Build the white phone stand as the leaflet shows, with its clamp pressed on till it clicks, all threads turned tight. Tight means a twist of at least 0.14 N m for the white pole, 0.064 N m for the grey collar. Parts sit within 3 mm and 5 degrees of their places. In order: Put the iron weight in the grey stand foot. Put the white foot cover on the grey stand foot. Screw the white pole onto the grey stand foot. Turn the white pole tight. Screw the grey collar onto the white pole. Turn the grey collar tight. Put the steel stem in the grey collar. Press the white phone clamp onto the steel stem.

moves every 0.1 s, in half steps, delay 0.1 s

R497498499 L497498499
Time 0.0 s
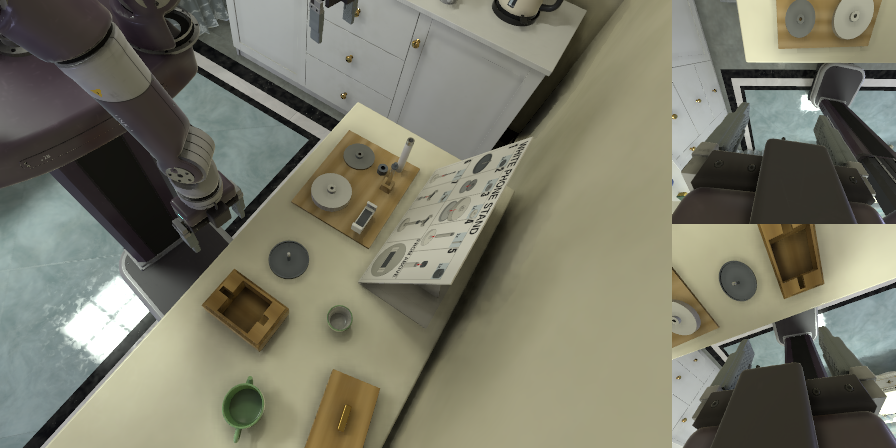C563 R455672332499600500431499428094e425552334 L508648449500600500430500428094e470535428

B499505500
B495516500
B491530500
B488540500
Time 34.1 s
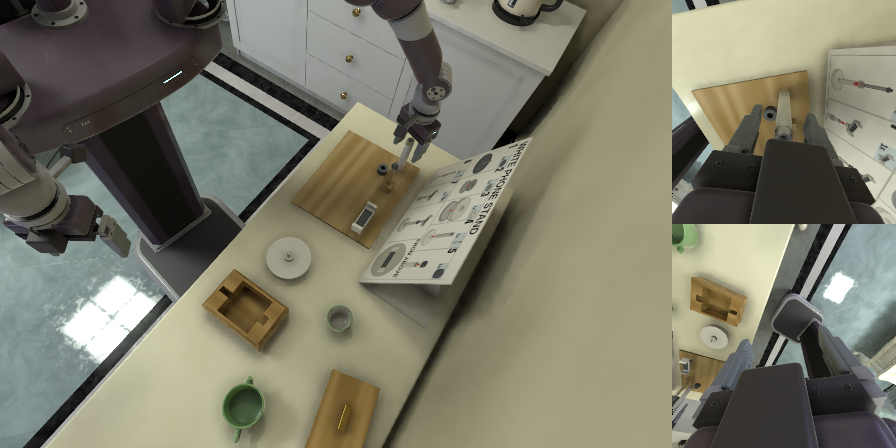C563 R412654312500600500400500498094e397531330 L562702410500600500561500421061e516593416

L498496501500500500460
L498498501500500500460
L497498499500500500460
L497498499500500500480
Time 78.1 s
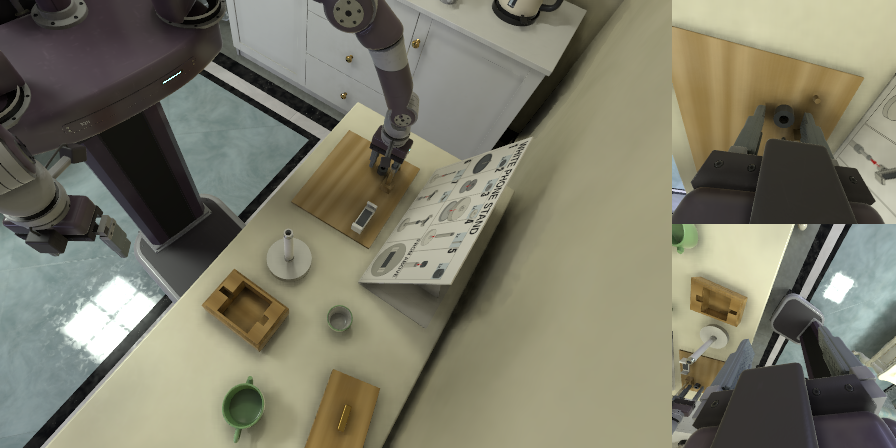C563 R412654312500600500400500498094e397531330 L550722407500600500587500451052e513604413

L497504499
hold
hold
hold
L498498501502500499460
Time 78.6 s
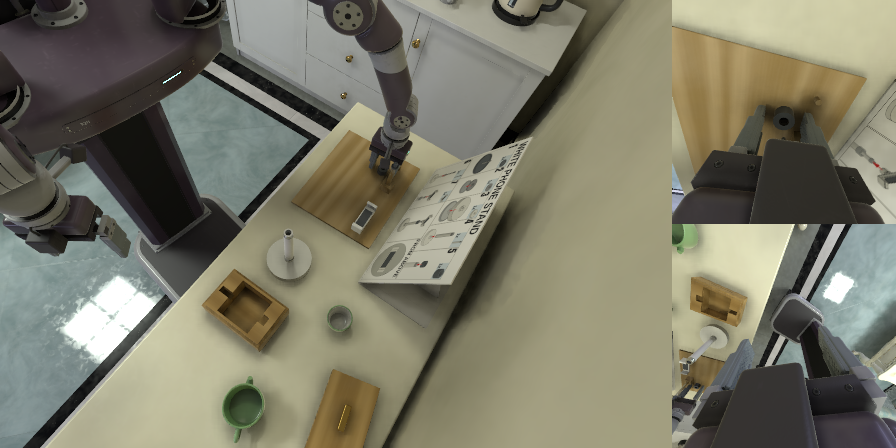C563 R412654312500600500400500498094e397531330 L549722407500600500587500451052e513605413

L498498501502500499460
L497498499499500498460
L497498499499500498490
L498498501500500500490
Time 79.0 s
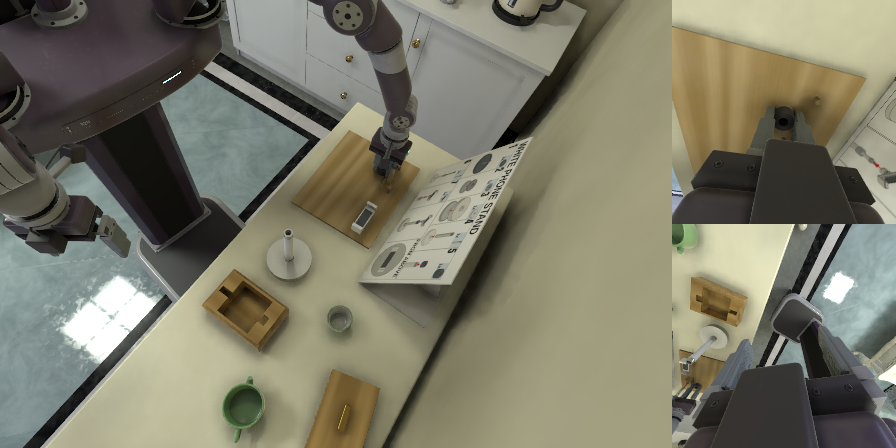C563 R412654312500600500400500498094e397531330 L550722407501600500587499451028e513605413

L497498499500500500490
hold
L497498499500500500500
hold
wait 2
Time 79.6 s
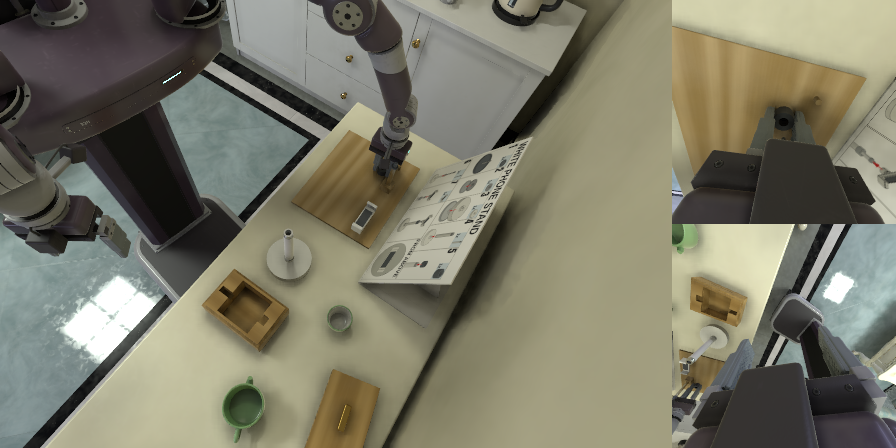C563 R412654312500600500400500498094e397531330 L550722407500600500587500451027e513605413

L496476501500492500500
L487454502500486500500
L460436498500482500500
L433432493500482500500
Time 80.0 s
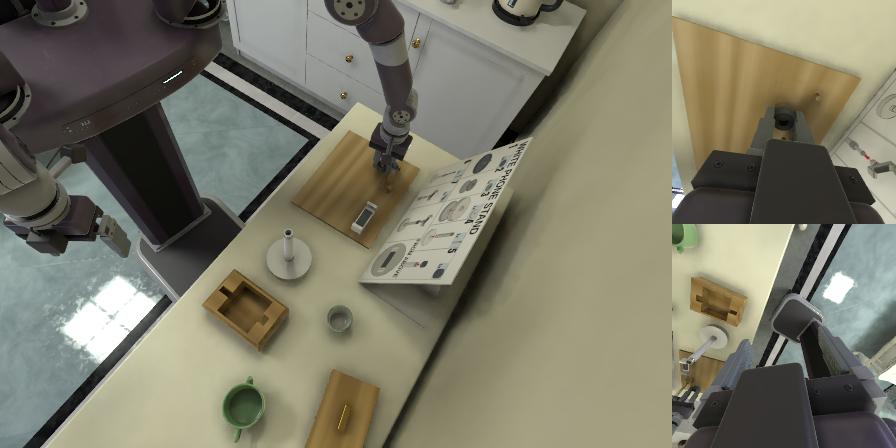C563 R412654312500600500400500498094e397531330 L546715407501600500591499459027e512595413

L414434485501482502500
L405442479499482503500
L404448470499482503500
L404450463499482503500
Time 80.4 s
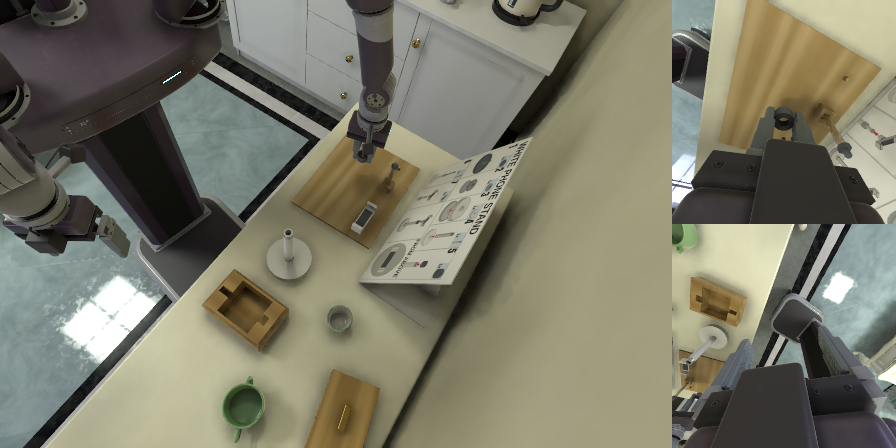C563 R412654312500600500400500498094e397531330 L528702403501600500596499471027e506578408

L407454453501482502500
L409456445501482502500
L413458437499482503500
L418460430498482501500
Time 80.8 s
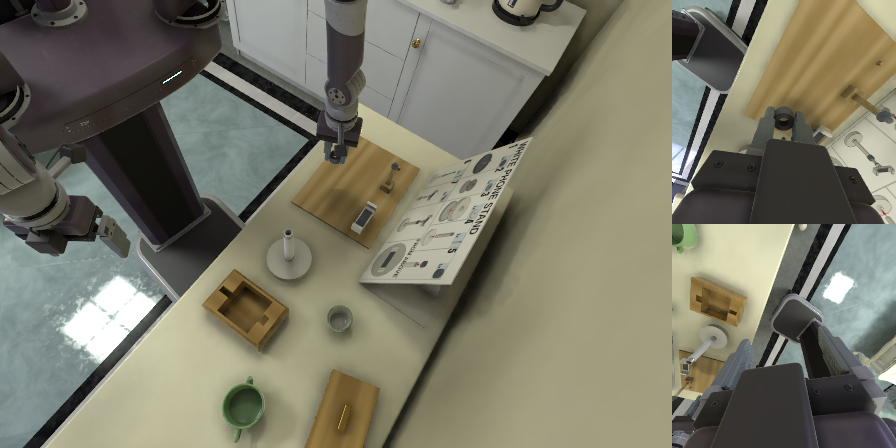C563 R412654312500600500400500498094e397531330 L510693392501600500599499484027e495567398

L425462422498482501500
L432464415499484503500
L441466410499484503500
L448470403498482501500
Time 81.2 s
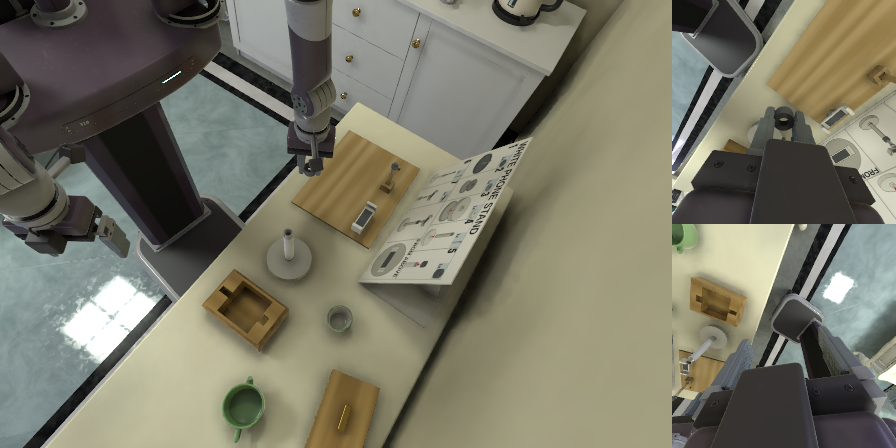C563 R412654312500600500400500498094e397531330 L496685375501600501600499496027e483560386

L457472399498482501500
L465476396498482501500
L475482399498482501500
L484488410498484501500
